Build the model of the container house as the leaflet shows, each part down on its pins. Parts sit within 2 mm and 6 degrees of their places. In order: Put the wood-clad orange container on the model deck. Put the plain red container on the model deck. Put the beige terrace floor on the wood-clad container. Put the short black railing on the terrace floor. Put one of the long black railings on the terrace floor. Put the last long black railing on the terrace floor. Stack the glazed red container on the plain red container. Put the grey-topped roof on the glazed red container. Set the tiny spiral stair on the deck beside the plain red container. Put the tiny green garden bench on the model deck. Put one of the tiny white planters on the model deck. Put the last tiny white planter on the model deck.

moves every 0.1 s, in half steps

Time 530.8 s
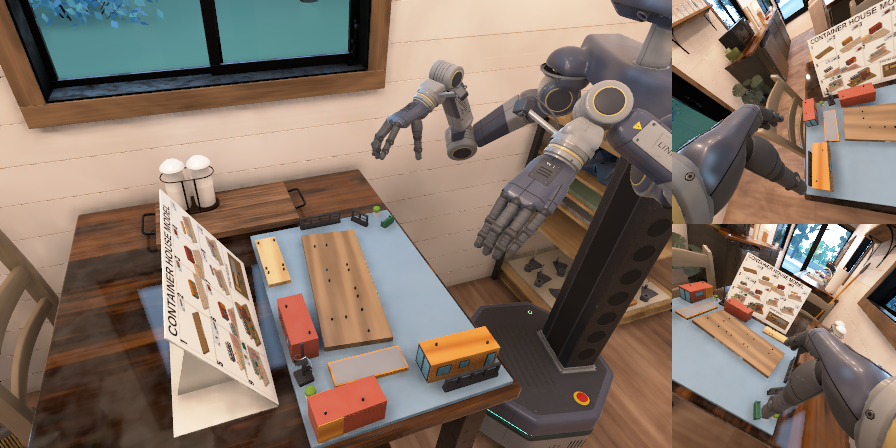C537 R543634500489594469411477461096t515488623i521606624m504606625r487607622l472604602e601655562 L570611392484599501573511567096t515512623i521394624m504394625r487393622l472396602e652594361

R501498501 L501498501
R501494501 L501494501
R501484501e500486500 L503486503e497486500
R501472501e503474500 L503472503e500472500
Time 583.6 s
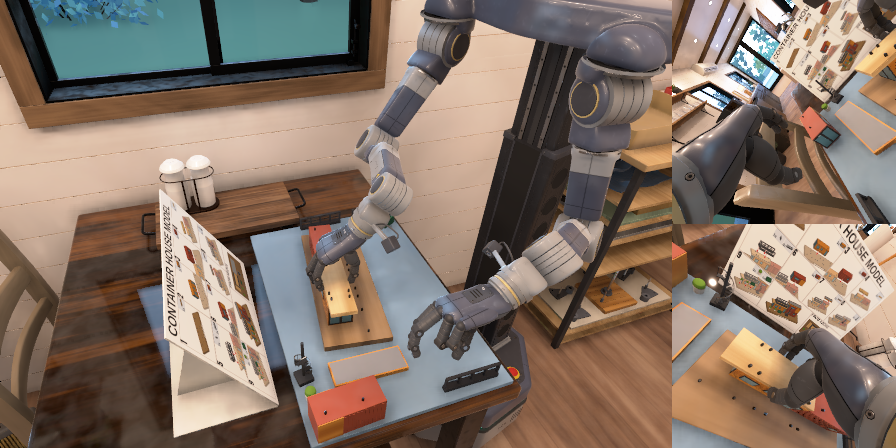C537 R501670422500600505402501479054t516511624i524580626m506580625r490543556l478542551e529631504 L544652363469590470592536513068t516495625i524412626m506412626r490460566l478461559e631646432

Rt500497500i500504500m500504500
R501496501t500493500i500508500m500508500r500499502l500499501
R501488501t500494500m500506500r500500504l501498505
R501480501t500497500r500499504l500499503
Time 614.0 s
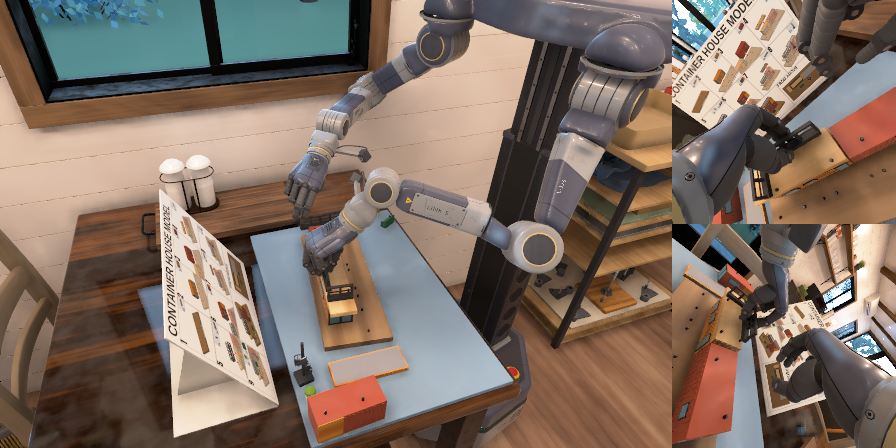C537 R482652459466590473485466407025t515527624i524567625m506566625r490540566l479539560e527619571 L495665426500600500598500517008t514466624i524443626m506444625r490457556l478458551e594632408

L504510496
L504510498
L503508500
L503508500
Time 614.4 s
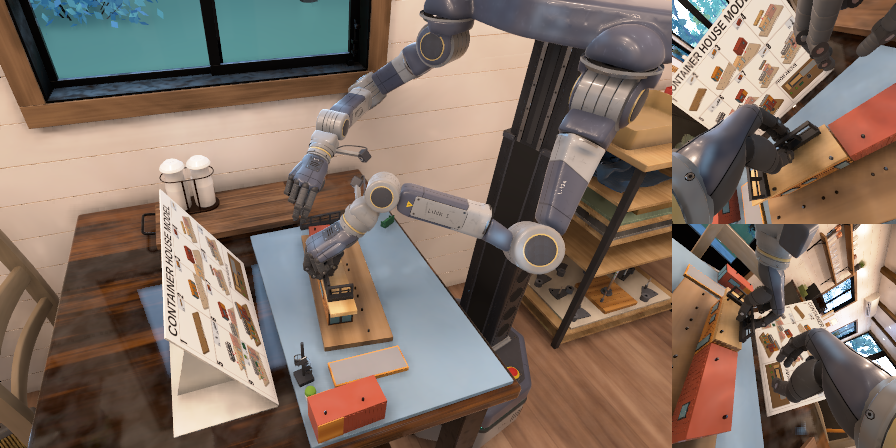C537 R482652459466590473485466407025t515527624i524567625m506566625r490540566l479539560e527619571 L496667426500600500598500517008t514466624i524444625m506444625r490457556l478458551e595633408

L503508500
hold
hold
L503508500
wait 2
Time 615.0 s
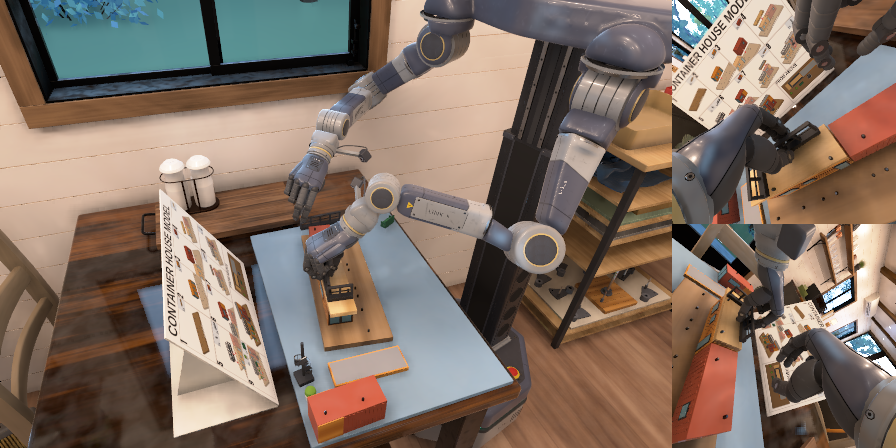C537 R482652459466590473485466407025t515527624i524567625m506566625r490540566l479539560e527619571 L496667426499600500598501517007t514466624i524444625m506444625r490457556l478458551e595633408

L503500500
L503492500
L503490500
L503486500
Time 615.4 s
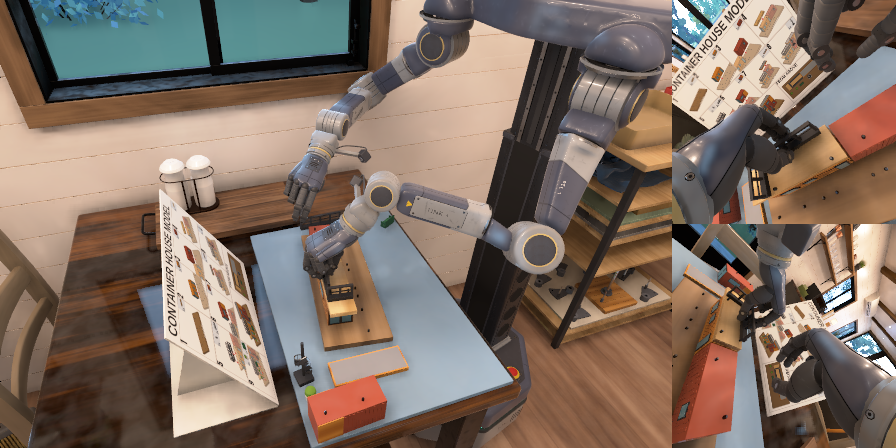C537 R482652459466590473485466407025t515527624i524567625m506566625r490540566l479539560e527619571 L496666426500600500598500517008t514466624i524444626m506444625r490457556l478458551e595633408

hold
L503494500
hold
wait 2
L501498501497500500500
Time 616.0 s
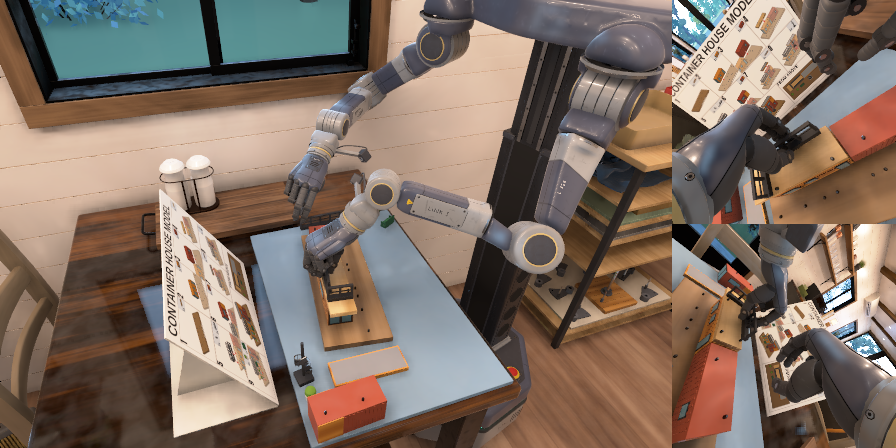C537 R482652459466590473485466407025t515527624i524567625m506566625r490540566l479539560e527619571 L496665426500600500598500517008t514466624i524444626m506444625r490457556l478458551e595632408

L501500501494500500500
L501502501493500502500
L501504501493500502500
L501506501
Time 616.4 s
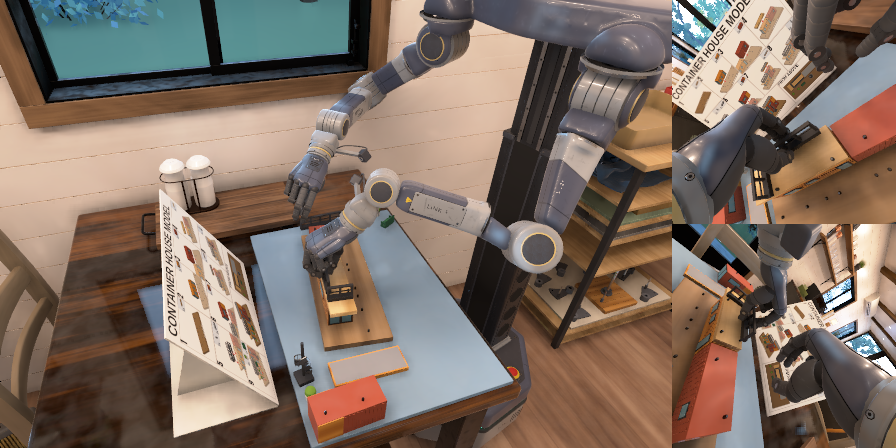C537 R482652459466590473485466407025t515527624i524567625m506566625r490540566l479539560e527619571 L495665426500600495598501517008t514466624i524444626m506444625r490457556l478458551e594632408

L501508501
L503510500t502489497
L503510500
L503506500
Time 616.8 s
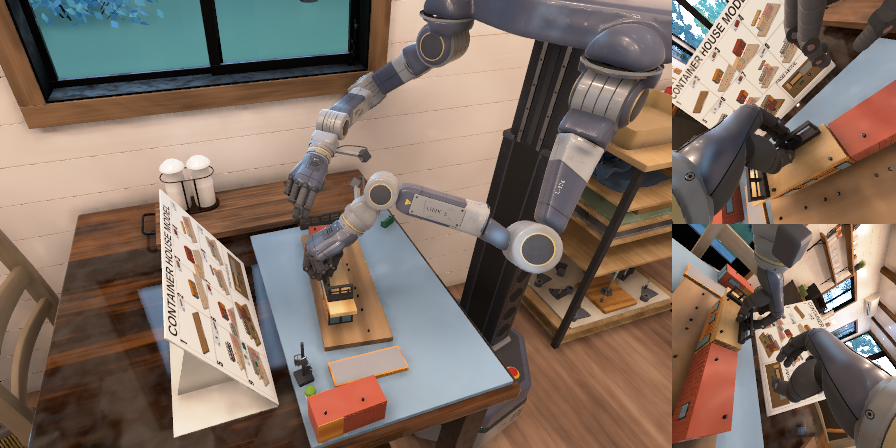C537 R482652459466590473485466407025t515527624i524567625m506566625r490540566l479539560e527619571 L495667426499600495598501517008t514466624i524444626m506444625r490457556l478458551e595633409

hold
L503504500
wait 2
L503502500t501494499i499502499m500503499
L503498500t500501500i500501500m500501500
Lt500502500i500499500m500499500
Lt500503500i500497500m500497500
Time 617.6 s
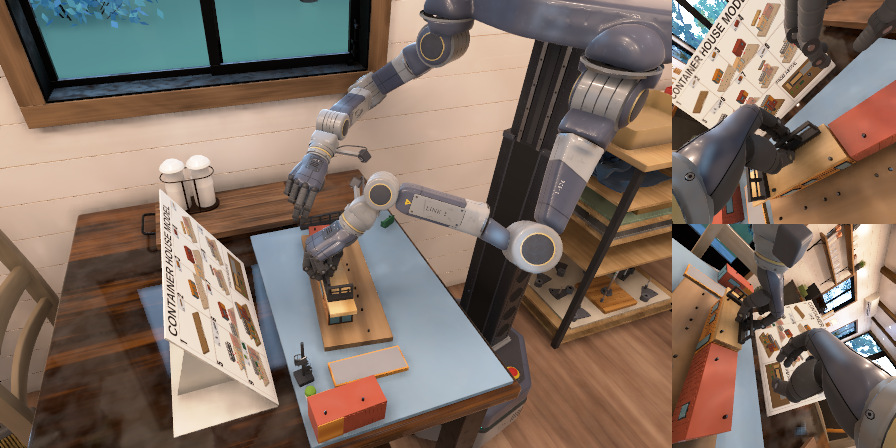C537 R482652459466590473485466407025t515527624i524567625m506566625r490540566l479539560e527619571 L495667426500600495598501517010t514468625i524443626m506443626r490457556l478458551e595633409

Lt500503500i500496500m500496500
Lt500507500i500491500m500491500r500501502l500501501
Lr500503503l501503503
Lr500502506l501502505
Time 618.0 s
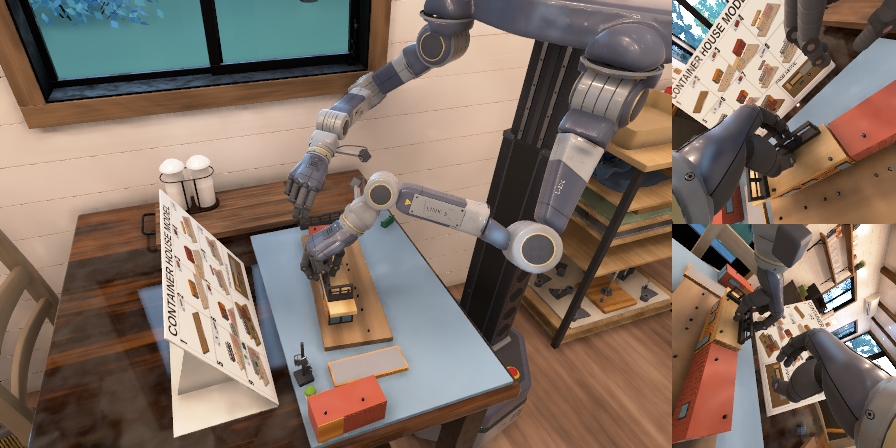C537 R482652459466590473485466407025t515527624i524567625m506566625r490540566l479539560e527619571 L495667426500600495598501517024t514474625i524435626m506435626r490458558l478460552e595633409

Lt501500500r500501504
R501500501 L503496500t501498500i500501500m500501500l500500502
R499500516 L503486500r500500502l500500502
R494498533 L503472500t500498500r500500502
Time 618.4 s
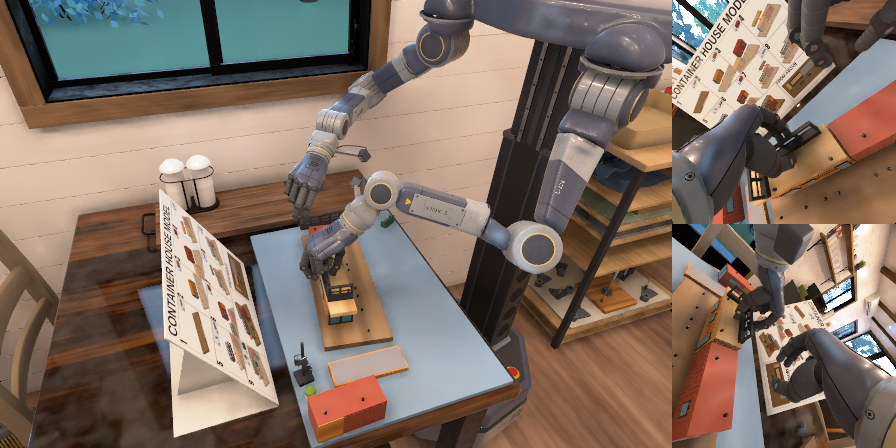C537 R481652461466590473485466407025t515527624i524567625m506566625r490540566l479539560e527619572 L495666426500600495598501517024t515473624i524434626m506434626r490459562l478461556e595633409

R488498551503500500500 L501452501r500500502e484482485
R503498500500500500500 L503502503r500500502l501500502
Lr500500502
Lr500500502
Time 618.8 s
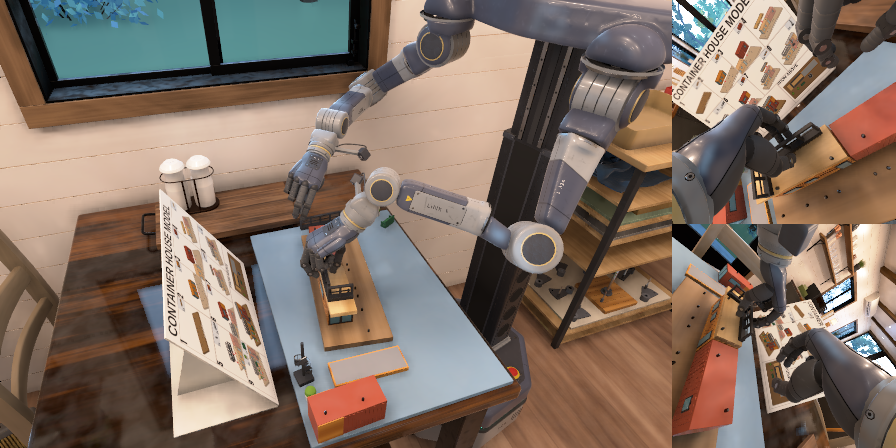C537 R482652461467590472485466407025t515527624i524567625m506566625r490540566l479539560e527618573 L496665426500600495598501517023t515472624i524435626m506435626r490459565l479461558e594632408

Ll500500501
hold
hold
Re517524491
Re537548477
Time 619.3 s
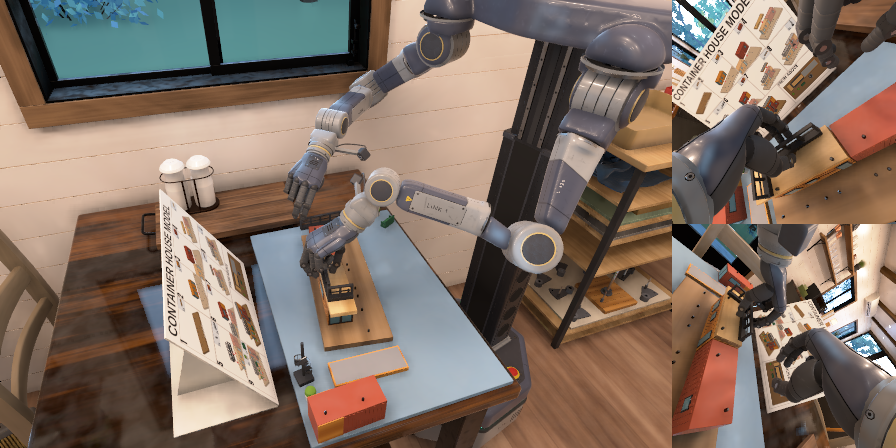C537 R481652461467590473485466407025t515527624i524567625m506566625r490540566l479539560e529620572 L495665426500600495598501517023t515472624i524435626m506435626r490459566l479461559e594632408

Re545558469
Re548556463
R503498500e548554457
Re548550451
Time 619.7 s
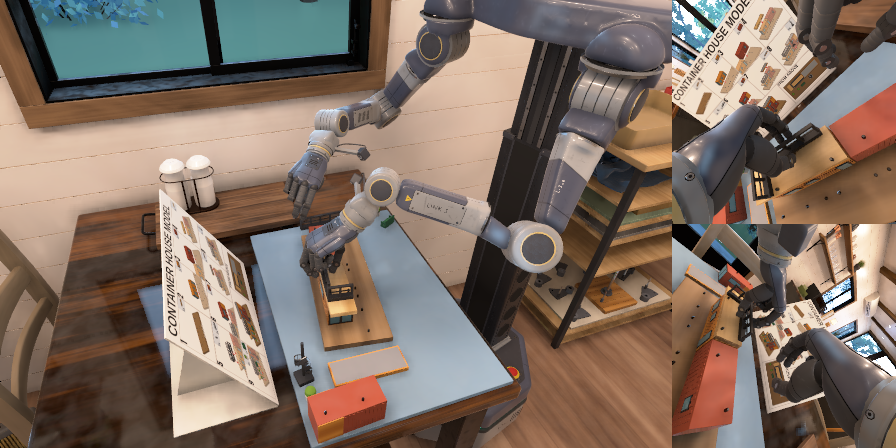C537 R481652461467590472485466407025t515527624i524567625m506566625r490540566l479539560e539632565 L495665426499600495598501517023t515472624i524435626m506435626r490459566l479461559e594632408

Re546546447
Re542540446
Re539534446
Re532524453
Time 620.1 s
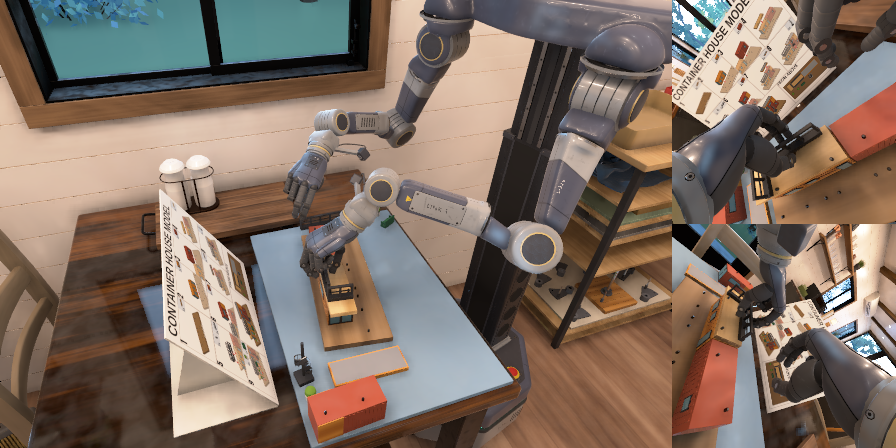C537 R481652461467590472485466407025t515527624i524567625m506566625r490540566l479539560e549641553 L495665426500600495598501517023t515472624i524435626m506435626r490459566l479461559e594632408

hold
R501500501
hold
hold
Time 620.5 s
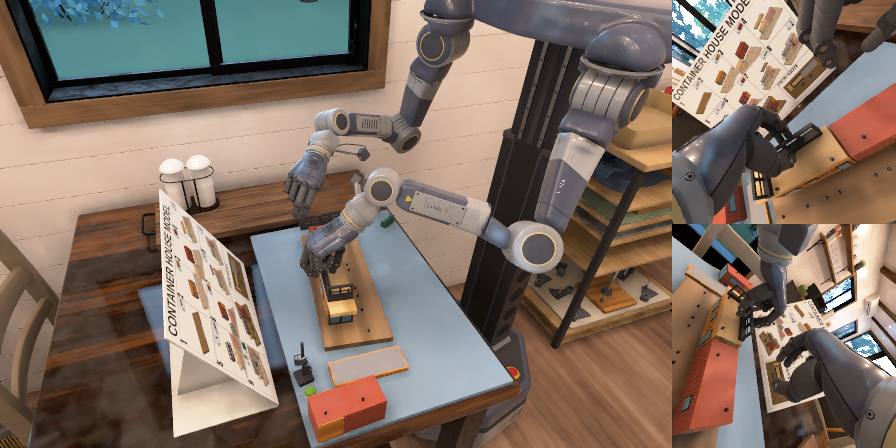C537 R481652461467590472485466407025t515527624i524567625m506566625r490540566l479539560e552643550 L495665426500600495598501517023t515472624i524435626m506435626r490459566l479461559e594632408

hold
R506504514t500501500m500499500 L503482500
R511510529503496500500t501505499i500497499m500497499r500500499l500500499 L503464500
R513516542508490497500t500501500i500499500m500499500r500499500 L503446500
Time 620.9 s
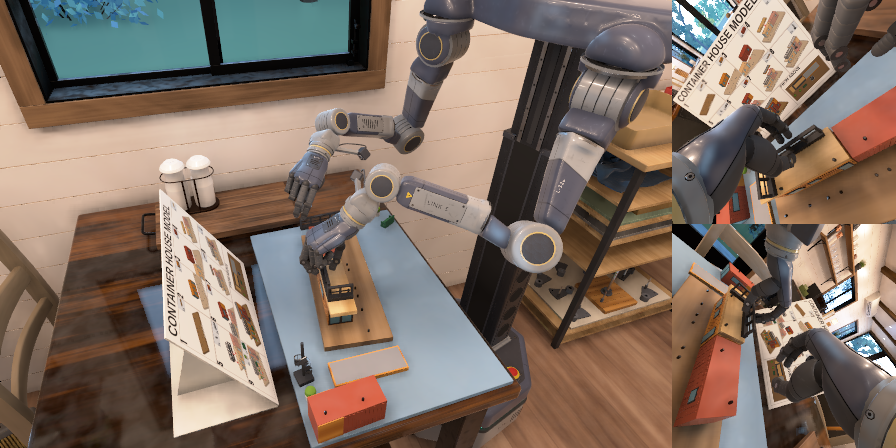C537 R482653464467590473486467407023t515528624i524566625m506565625r490540566l479539560e555643550 L495661426499600495598501517023t515472624i524435626m506435626r490459566l479461559e593631407

R513522550514486494500t500505499i500498499m500498499r500500499 L506436497
R515526557518480492500t500497501i500502501m500501501r500500501l500500501 L516440482499500504500
R516528559519474491500t500498501i500501501 L530452465498500509500
R516528559519474491500i500501501 L545462449495500517500
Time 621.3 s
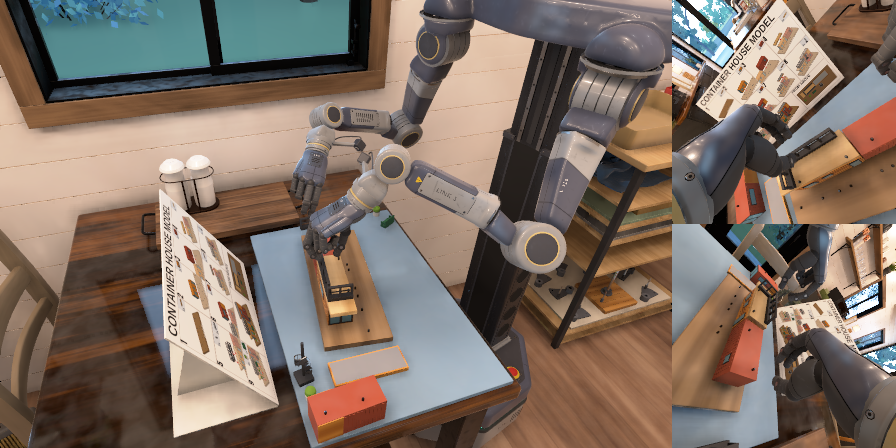C537 R485659477475595480499479402022t515528624i524566625m506565625r490540566l479539560e553641556 L499649422496600494598505518023t515472624i524435626m506435626r490459566l479461559e594630404

R516526559519474491500 L556470440493502526500
R518526557519474488500 L561474434491502530500
R515526555519474485500 L562476430490500529500
R512528552519474482500 L565476424488500522500
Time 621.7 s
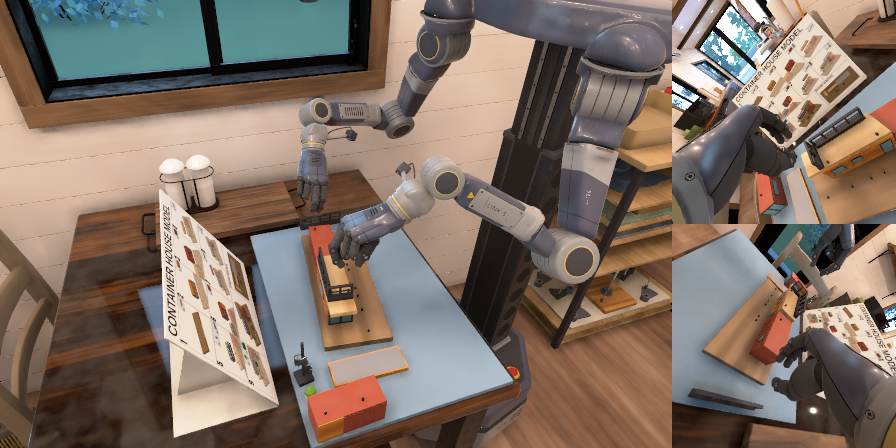C537 R489665490487599490517492402023t515528625i524566626m506565626r490540566l479539560e547636563 L511643408475596488595526516023t515472624i524435626m506435626r490459566l479461559e615640410

R512530549518476481500 L565478421488500513500e563520532
R510534545512482484500 L565480418489498506500
R510534539508488488500 L565480418487498505500
R508526527505494494500 L560482430489500506500
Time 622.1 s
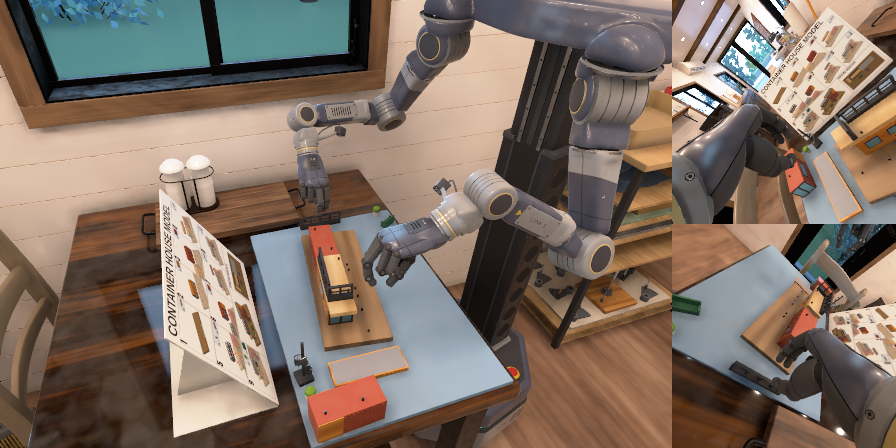C537 R491673500499600499531499405023t515528625i524566626m506565626r490540566l479539560e542633566 L524638390468592479593535513023t515472624i524435626m506435626r490459566l479461559e627644418

R505516513 L552484441493500507500
R503514503 L539488455496500504500
R501516499 L527492465497500503500
R501512499 L519494477
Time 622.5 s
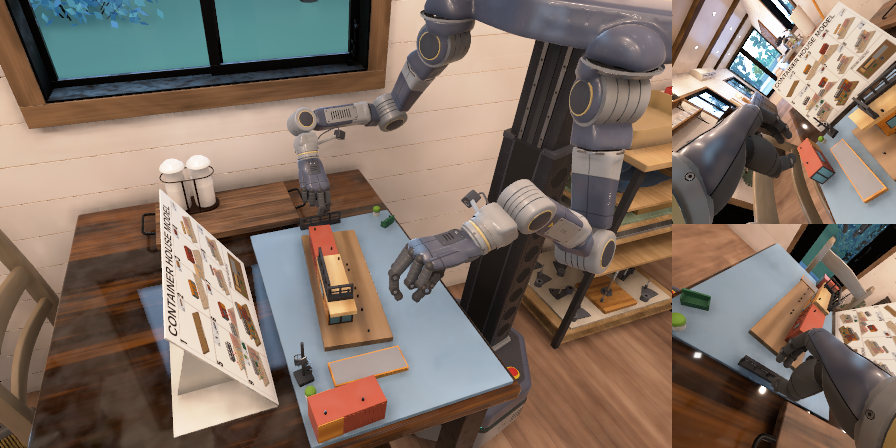C537 R491677502500600500532500405023t515528625i524566626m506565626r490540566l479539560e543633566 L533635379465590475591539512023t515472624i524435626m506435626r490459566l479461559e631644421

R501508499 L512496487
hold
L504500498
R501498501
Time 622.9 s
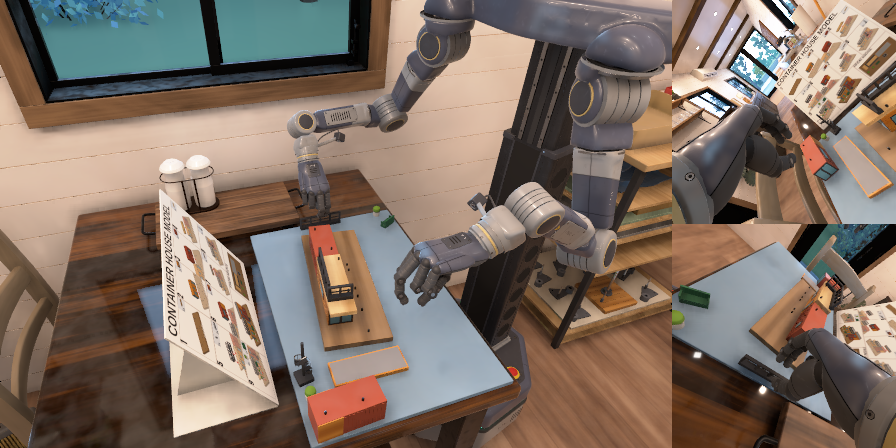C537 R491678502500600500531500405023t515528625i524566626m506565626r490540566l479539560e544634566 L534635377465590475591539512023t515472624i524435626m506435626r490459566l479461559e631644421

hold
hold
hold
R504510501t500502500i500499500m500499500e500496503
R504518501t500506499i500496499m500497499r500500499l500500499
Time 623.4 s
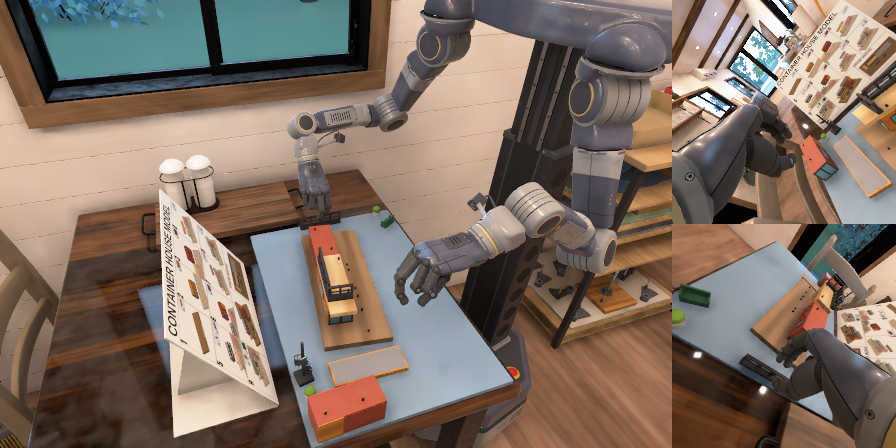C537 R491679502500600500531500405022t515528625i524565626m506565626r490540566l478539560e544633566 L534635377465590475591539512023t515472624i524435626m506435626r490459566l479461559e631644421

R504518501t500501500i500499500m500499500r500500499
R503512500t500501500i500499500r500500499
Rt500499500r500500501
Rr500500501l501500500 L501498501
hold
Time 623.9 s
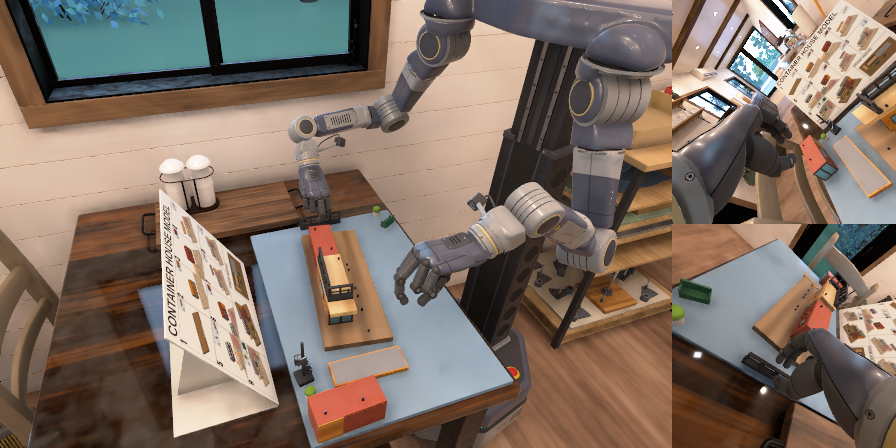C537 R492682502500600500531500405019t515530624i524564625m506564625r490540566l479539559e544634565 L534635378465590475591539512023t515472624i524435626m506435626r490459566l479461559e631644421

hold
Rt500504500i500495500m500495500
hold
Rt500504500i500494500m500494500
R501500501t500504500i500494500m500494500
